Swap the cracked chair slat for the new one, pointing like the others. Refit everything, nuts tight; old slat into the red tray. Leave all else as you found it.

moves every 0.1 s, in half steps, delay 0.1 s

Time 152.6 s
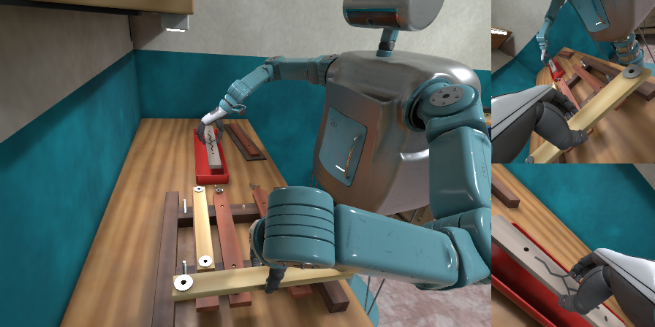C528 R473610498500600500402500482036t515521624i522572625m505573625e538545560 L514593326500600500519500402030t516477624i522432625m505432625e581563316

R495516517t504526493m499491497
R499510508
hold
R500500500
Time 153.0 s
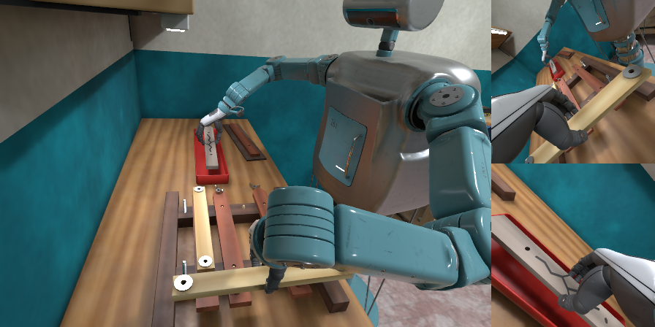C528 R472613501500600500402500482036t517521624i521572625m504572625e539545562 L514593326500600500519500402030t516477624i522432625m505432625e581563316

hold
hold
hold
R497504503
R494512508500498500500
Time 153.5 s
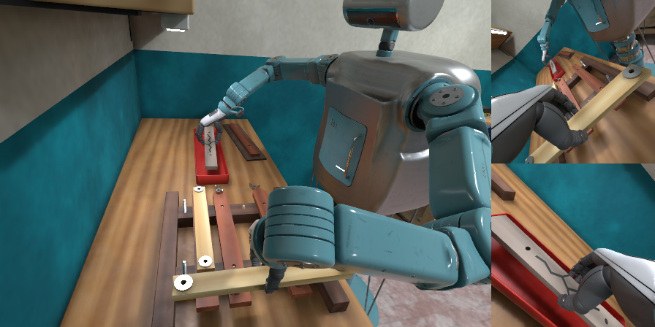C528 R472613501500600500402500482036t517521624i521572625m503572625e539545562 L514593326500600500518500402030t516477624i522432625m505432625e581563316

R497524507t501526493m501492498
R499534502
R500540500
R500536500e492506494
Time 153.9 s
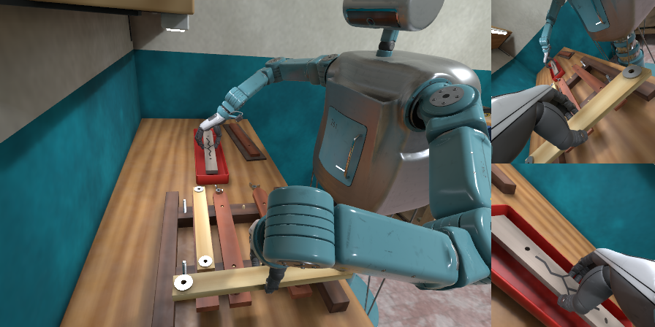C528 R471620502500600500402500481036t516521624i521572625m504572625e539548561 L514593326500600500519500402030t516477624i522432625m505432625e581563316

R502530501
R501520498
hold
R500502500
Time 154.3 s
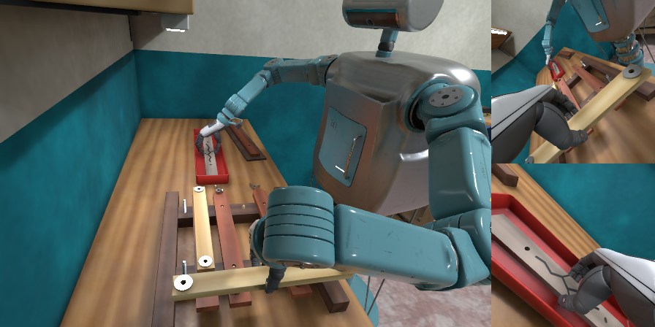C528 R471625502500600500402500481036t516521624i521572625m504572625e538548560 L514593326500600500518500402030t516477624i522432625m505432625e581563316

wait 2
Rt501520495i499487497m500494498
Rt500507499i500496499m500498499
Rt500499500i500501500m500501500
Rt500499500i500501500m500501500
Rt500498500i500501500m500502500
Rt500498500i500502500m500502500
Rt500495500i500506500m500505500 Lt501474492
hold
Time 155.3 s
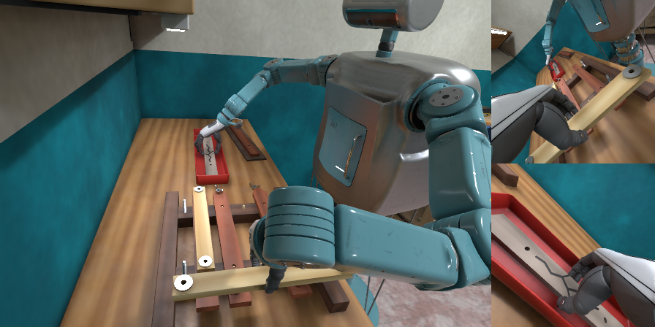C528 R471625502500600500402500481043t516518624i521575626m504575625e538548560 L514593326500600500518500402030t516477624i522432625m505432625e581563316

Rt499497500i500503500
hold
Rt499500500
R500498500
R500490500
R500474500m500501500
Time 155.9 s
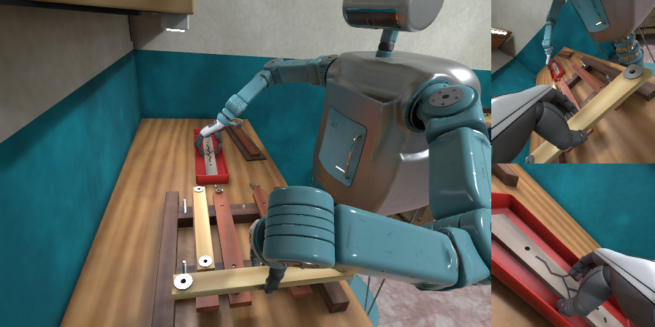C528 R471624502500600500402500481050t515514624i521579626m504579625e538548560 L514593326500600500518500402030t515477624i522432625m505431626e581563316

R500460500
R501452503
R505454509
R513466516498498499500
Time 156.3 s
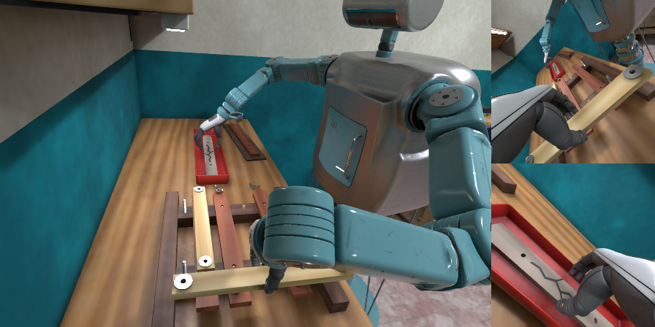C528 R471616503500600500402500481050t515514624i521579626m504579625e540545562 L514593326500600500518500402030t515477624i522432625m505431626e581563316

R520478528
R531490544500498500500
R543498558500496500500
R555500574501494498500
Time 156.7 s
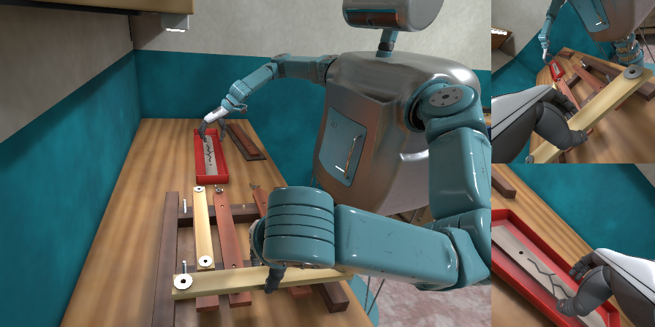C528 R476612508500600500402500480050t515514624i521579626m504579625e546542566 L514593326500600500518500402030t515477624i522432625m505431626e581563316

R564500589501492498500
R568500595500492500500
R568500595500492500500
R565500587500492500500
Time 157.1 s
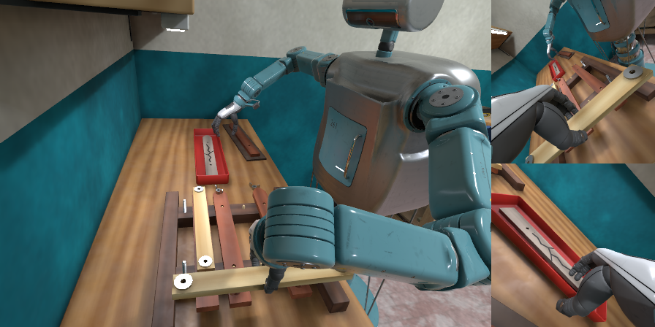C528 R491612529500600500403500474050t515514624i521579626m504579625e570531574 L514593326500600500519500402030t515477624i522432625m505431626e581563316

R557502579500494500500e569462501
R548502566501496498500e551468498
R538506553499496497500
R527514538
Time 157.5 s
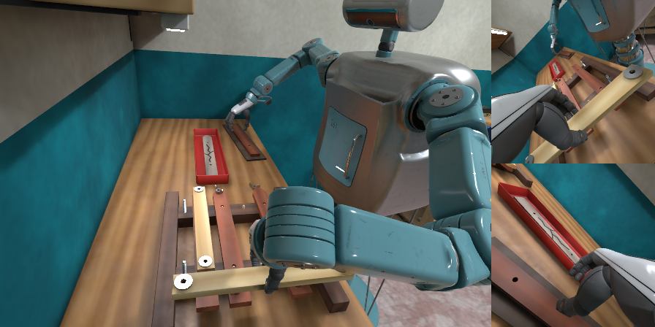C528 R501612543500600500404500471050t515514624i521579626m504579625e581525574 L514593326500600500519500402030t515477624i522432625m505431626e581563316

R516524524500498500500
R508530512
R503532503
R500520500
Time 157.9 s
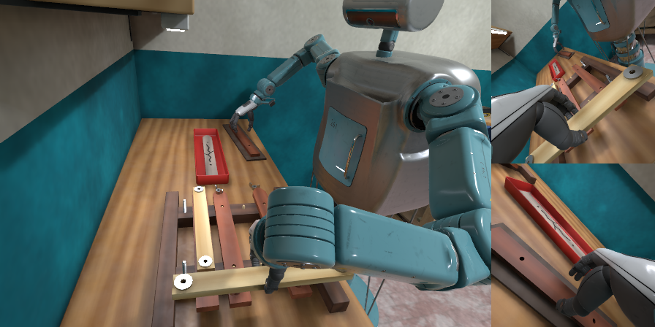C528 R505616549500600500405500469050t515514624i521579626m504579625e581523573 L514593326500600500519500402030t515477624i522432625m505431626e581563316

hold
hold
hold
R500500500
hold
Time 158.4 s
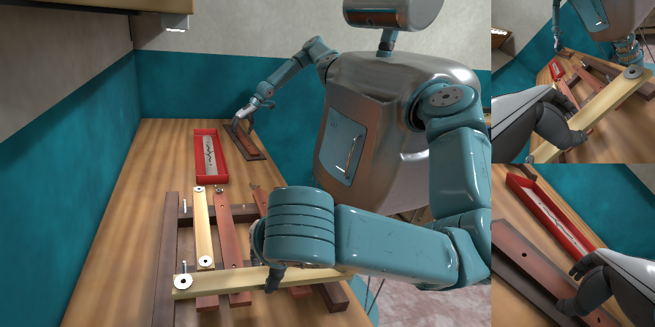C528 R505619549500600500405500469050t515514624i521579626m504579625e580524573 L514593326500600500518500402030t515477624i522432625m505431626e581563316

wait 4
R501500503
hold
hold
hold
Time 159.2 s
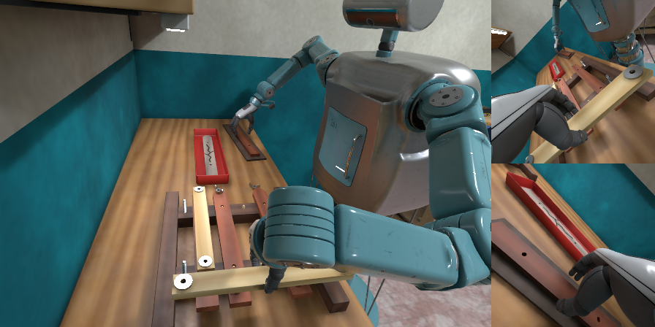C528 R506619550500600500405500469050t515514624i521579626m504579625e580524573 L514593326500600500518500402030t515477624i522432625m505431626e581563316

R500508500t500502500i500499500
R502516501t500508500i500495500m500498500 Lt503474492i498517494
R501520503t500503500i500498500m500499500
R499518502t501500500i499500500m500499500
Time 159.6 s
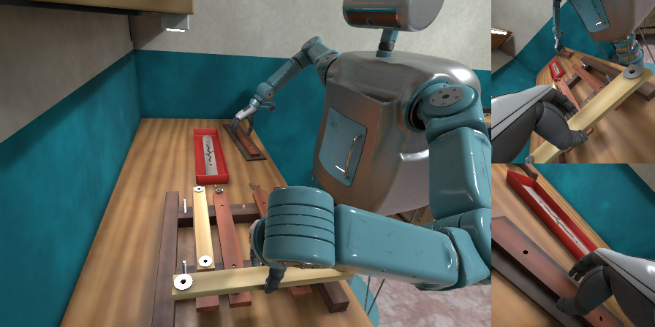C528 R506622550500600500405500469044t515519624i521576626m504578625e579525574 L514593326500600500518500402030t516477624i521432625m505431625e581563316

R500514500t500497500i500502500
R500508500
R500504500
hold
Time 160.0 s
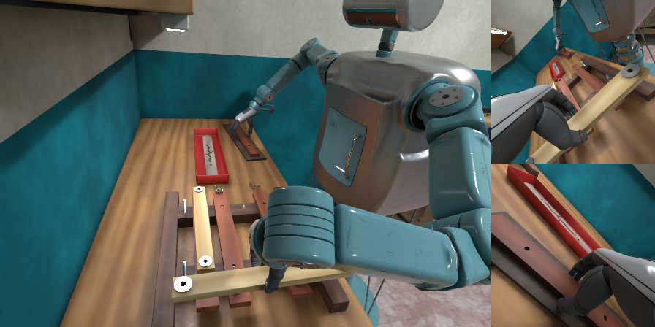C528 R506624550500600500405500469047t515516624i521578626m504578625e578527574 L514593326500600500518500402030t516477624i521432625m505432625e581563316

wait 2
Rt500505500i500495500m500495500
hold
Rt500505500i500495500m500495500
Rt500505500i499500500m500495500
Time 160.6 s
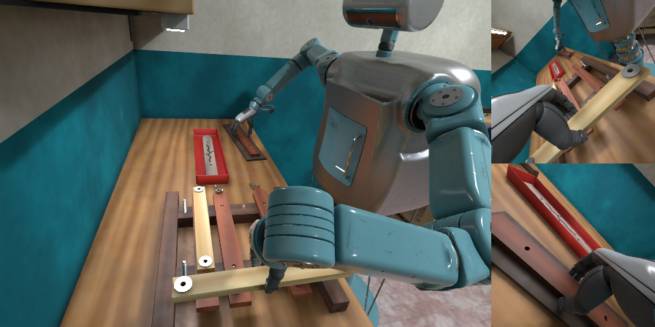C528 R506624550500600500405500469041t515519625i521574626m504574625e578527574 L514593326500600500519500402030t516477624i521432625m505432625e581563316

Rt500505499i500496499m500499500
Rt501515497i500490498m500496499
Rt502524494i500484496m500493498
Rt502526493i499483496m500492497
R500498500t502526492i499482495m500490497
R500494500
R500482500t502526493
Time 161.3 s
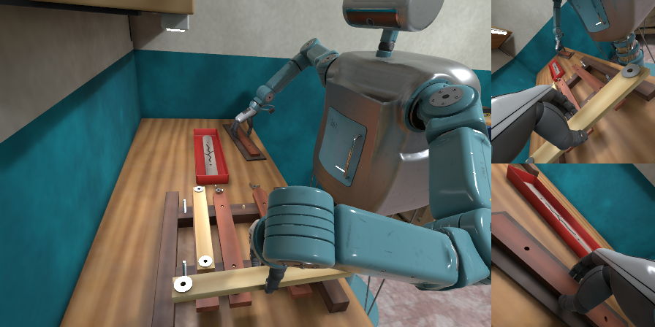C528 R506624550500600500405500469037t515521624i521573625m504573625e578527574 L514593326500600500518500402030t516477624i521432625m505432625e581563316

R502466501
R501450498
R500434496e533470495 Lt501474492i500517495
R498430490e533476495
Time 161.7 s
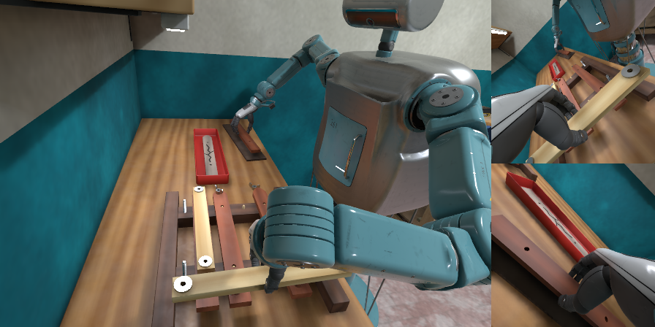C528 R506617550500600500405500469037t515521624i521572625m504573625e581522573 L514593326500600500518500402030t516477624i521432625m505432625e581563316

R495436481500500500500
R492452468
R487466455
R484480436500502500500
